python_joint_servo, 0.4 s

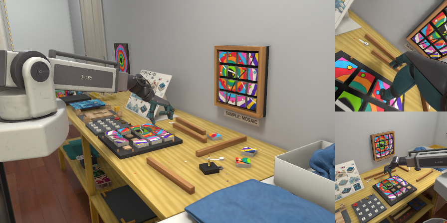R joints -45 77 49 -29 -43 46, 534 409 890, 7 2 -100, 97 24 8, 73, tips 16 3 122, 24 91 123, 6 92 123, -9 31 78, -18 32 70. Torso joints 704. Base. Camera 271 -889 1289, 21 94 -26, 97 -23 -4
arm.servo_j([-0.779, 1.338, 0.049, -0.506, -0.755, 0.806])
arm.gripper.move(0.073)
arm.move_thumb(0.016, 0.003, 0.122)
arm.move_index(0.024, 0.091, 0.123)
arm.move_middle(0.006, 0.092, 0.123)
arm.move_ring(-0.009, 0.031, 0.078)
arm.move_little(-0.018, 0.032, 0.070)
torso.move(0.704)
base.move(0.000, 0.000, 0.000)

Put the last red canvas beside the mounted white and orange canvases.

arm.servo_j([-0.617, 1.362, 0.096, -0.399, -0.748, 0.642])
arm.move_thumb(0.015, 0.003, 0.122)
arm.move_index(0.024, 0.090, 0.123)
arm.move_little(-0.018, 0.033, 0.071)
